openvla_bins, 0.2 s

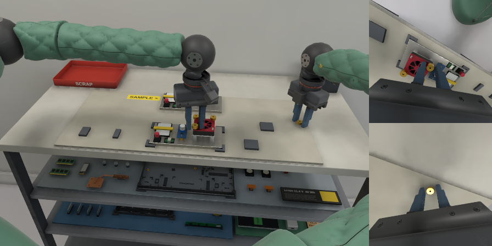R 366 -8 964, -1 82 58, 47 51 -72, 28. L 29 3 853, -1 82 57, -98 10 -15, 24. Camera 569, 1 -82 -58

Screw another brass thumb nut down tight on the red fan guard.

128 128 128 128 128 128 64 128 128 128 128 59 79 55
